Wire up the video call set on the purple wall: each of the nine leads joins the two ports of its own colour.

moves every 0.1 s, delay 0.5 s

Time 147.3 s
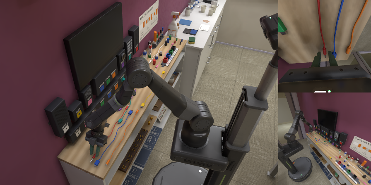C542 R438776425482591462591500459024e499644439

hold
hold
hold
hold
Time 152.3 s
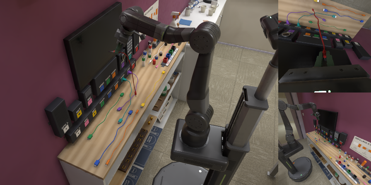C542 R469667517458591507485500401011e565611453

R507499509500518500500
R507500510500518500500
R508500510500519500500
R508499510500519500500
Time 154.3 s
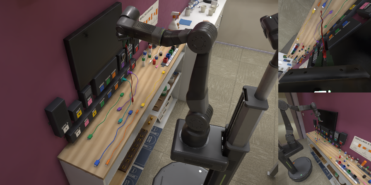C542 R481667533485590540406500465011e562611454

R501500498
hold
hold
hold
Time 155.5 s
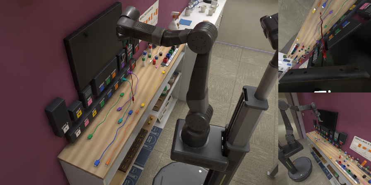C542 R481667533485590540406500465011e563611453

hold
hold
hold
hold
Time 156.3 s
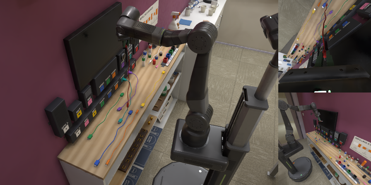C542 R481667533485590540406500465011e563611453

hold
hold
hold
hold
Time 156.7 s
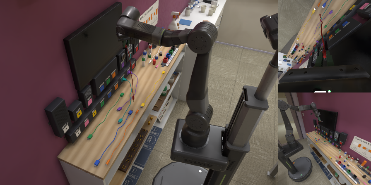C542 R481667533485590540406500465011e563611453

hold
hold
hold
hold
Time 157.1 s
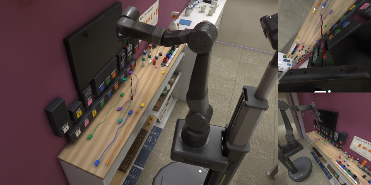C542 R481667533485590540406500465011e563611453

hold
hold
hold
hold
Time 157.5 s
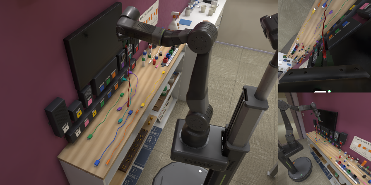C542 R481667533485590540406500465011e563611453

hold
hold
hold
hold
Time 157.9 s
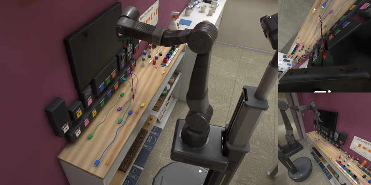C542 R481667533485590540406500465011e563611453

hold
hold
hold
hold
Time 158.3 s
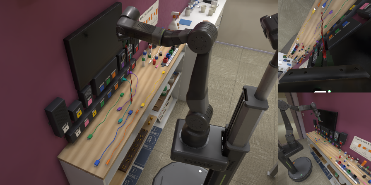C542 R481667533485590540406500465011e563611453

hold
hold
hold
hold
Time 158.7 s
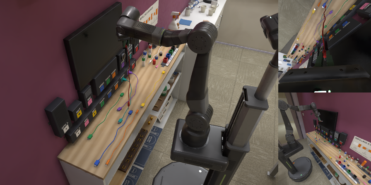C542 R481667533485590540406500465011e563611453

hold
hold
hold
hold
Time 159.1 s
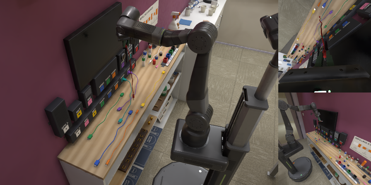C542 R481667533485590540406500465011e563611453

hold
hold
hold
hold
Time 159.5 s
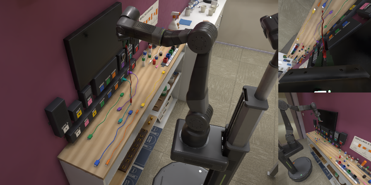C542 R481667533485590540406500465011e563611453

hold
hold
hold
hold
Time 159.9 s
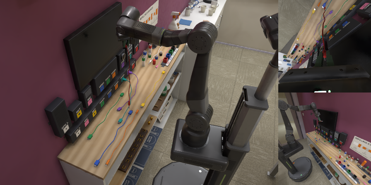C542 R481667533485590540406500465011e563611453

hold
hold
hold
hold
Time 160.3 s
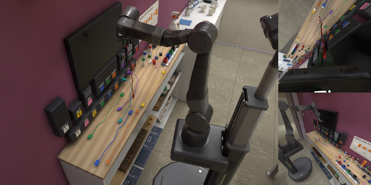C542 R481667533485590540406500465011e563611453

hold
hold
hold
hold
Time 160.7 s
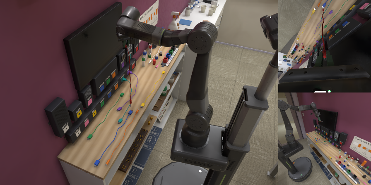C542 R481667533485590540406500465011e563611453

hold
R501502500
R501504501
R503507503499501500500
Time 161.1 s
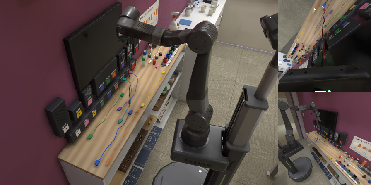C542 R481667533485590540406500465011e563611453

R505509507
R508511512
R511512517
R514513521500501501500
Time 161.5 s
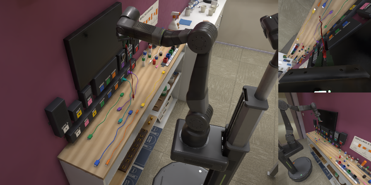C542 R481668533485590540406500465011e563611453

R516515526
R518519530500501500500
R519521534
R520522538501501500500
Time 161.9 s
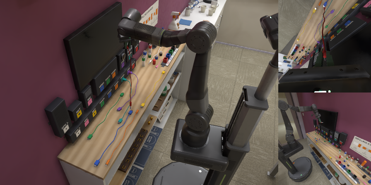C542 R483672537486591539406500466011e562611455

R520523541501502500500
R518525542
R516526541
R515528540
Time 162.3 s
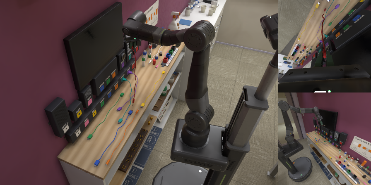C542 R490680549486591539406499467011e560612458

R513530539
R510533537500498500500
R508535536500496500500
R507538534501495500500
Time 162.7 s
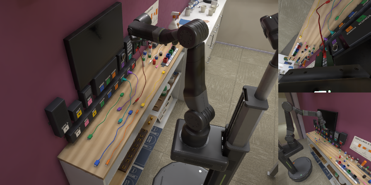C542 R498690567486591540405499468011e556614467

R506539533501494500500
R505540531500492500500
R504540529500490500500
R504540526501488500500
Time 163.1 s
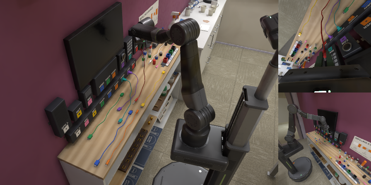C542 R503704584486591539406499466011e550619481

R503539523501486501500
R501537519500485501500
R500535515500484500500
R499533512501483500500
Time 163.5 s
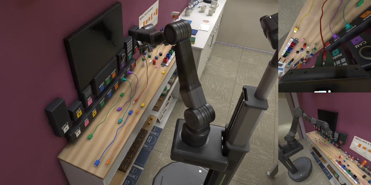C542 R505722599482591537410500457011e545628496

R499532509501483500500
R498530506500484500500
R497527504500485500500
R497523502500487501500
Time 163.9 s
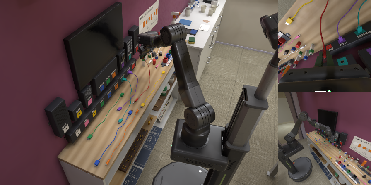C542 R506737608475591533419499441011e543638510

R497520500500488501500
R497516499500490500500
R498514500500492500500
R498511499500494500500
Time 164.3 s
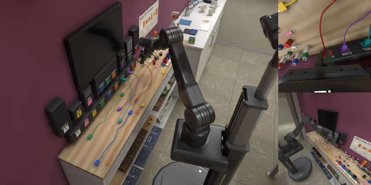C542 R505753613467591526438500421011e542648520

R499509499501496500500
R499506499501498500500
R500504499500499500500
hold
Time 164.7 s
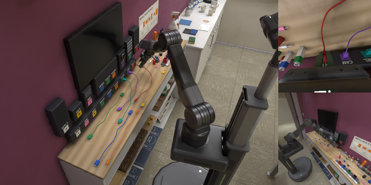C542 R503762614463591520452499412011e542655526

hold
hold
hold
hold
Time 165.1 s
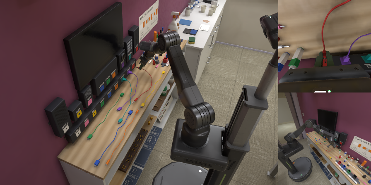C542 R502766614462591518457500410011e541658528

R501498498
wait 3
R500498501
R499498502501499501500
R495498503
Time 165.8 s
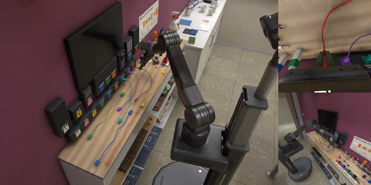C542 R502766614462591518457500410011e541658528

R492498503
R492499502
R495499502
R495499501
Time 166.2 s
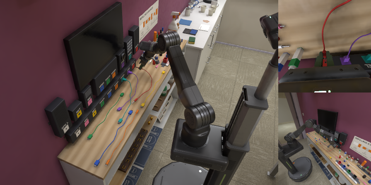C542 R502766614462591518457500410011e541658528

R493499502
R491498503
R490498504
R487498505
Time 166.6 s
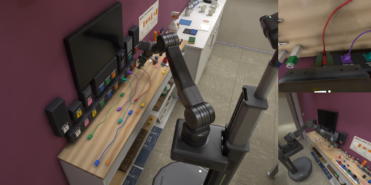C542 R499766616461590518458500409011e540660529

R484499507
R483499508
R482499508502501502500
R486499506
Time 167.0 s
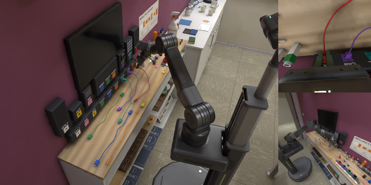C542 R496766617461590518458500409011e538662530

R489498505
R494498503
R498498501
R499498500
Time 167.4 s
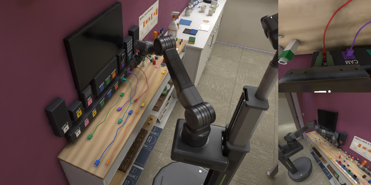C542 R492766619462591517458499409011e536666531

hold
hold
R498498500
R499498499501500501510
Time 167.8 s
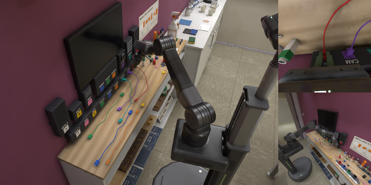C542 R492766619462591517458499409011e535666531

hold
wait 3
R501499499
R502498499
R505491498
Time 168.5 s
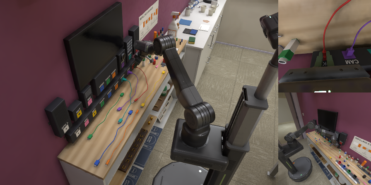C542 R492766619461590518458500409011e536665530

R508481495
R513470491
R517463487
R521460481
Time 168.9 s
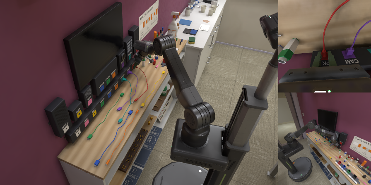C542 R492766619461590519458500409021e536664530

R523461476
R523462473
R523463471
R523463471
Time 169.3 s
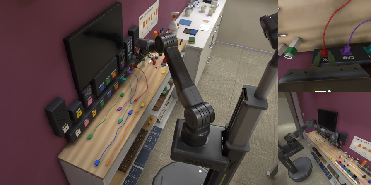C542 R495759617461590519458500409021e538659527

R523463471
R522465472
R520467474
R516474480
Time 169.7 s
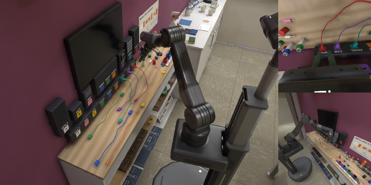C542 R504742608460590519457501409021e545643517

R511482486
R506491492
hold
hold
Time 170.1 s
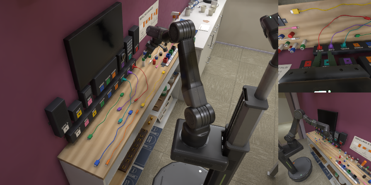C542 R513727596460590519457501410021e553630504

hold
hold
hold
hold
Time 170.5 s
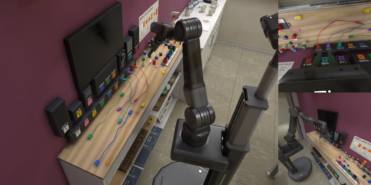C542 R518719590460590519457500409021e557625496

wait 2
B499495500
R500499499 B497483500
B495470500
R502501502499500500500 B493463500
B494468499
R500499499 B497483500
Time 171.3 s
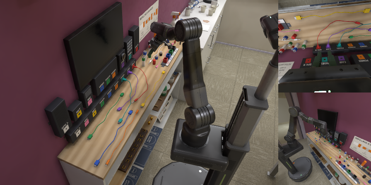C542 R518719590461590519458500409021e557625496

hold
hold
R500499498
hold
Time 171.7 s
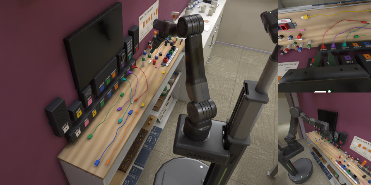C542 R524719602461590518458500409021e562625506

hold
hold
hold
R497503506500500500509
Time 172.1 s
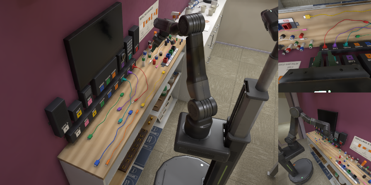C542 R524718603461590518458500409021e564624510

R494507515
R489514526
R486519532
R485526534
R486531533
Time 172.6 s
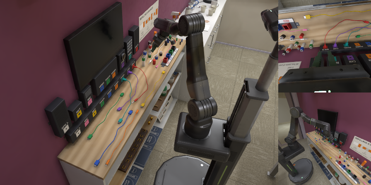C542 R525719604461590518458500409021e564625510

R487534532
R487534532501500499500
R487530532
R487525531
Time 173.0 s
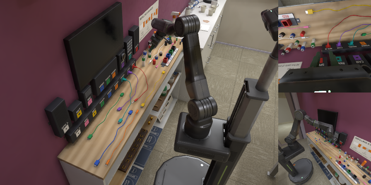C542 R520725614461590518458499409030e560632520

R490518526
R493512518
R497505508
hold
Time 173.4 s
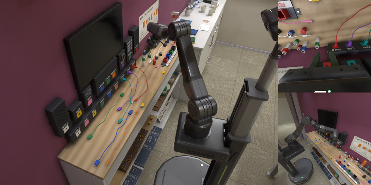C542 R514739629462591518458500409030e553647535

R500498499
hold
R500500499
R500504500
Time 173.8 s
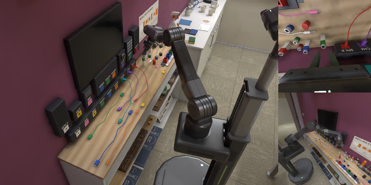C542 R510748640462591518458500409030e549660544

R499509500
R499513500
R499514500
R500513500
